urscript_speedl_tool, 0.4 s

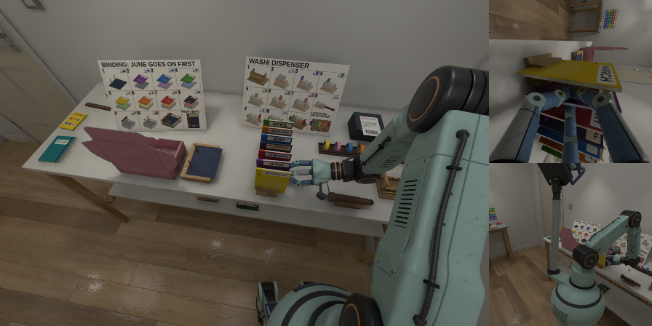R 147 626 373, -93 34 15, -21 -81 54, 1, tips 0 -7 145, 6 2 146, -11 6 147. Base. Head 0 56. Camera 725, 0 83 56, 100 0 0

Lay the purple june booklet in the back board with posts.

speedl(in_tool([0.065, 0.109, -0.046, -0.01, 0.02, -0.02]), a=5)
rq_move(255)
set_thumb([0.000, -0.019, 0.011])
set_index([0.026, 0.013, 0.019])
set_middle([-0.025, 0.014, 0.019])
set_base([0.000, 0.000, 0.000])
set_head([0.00, 0.00])
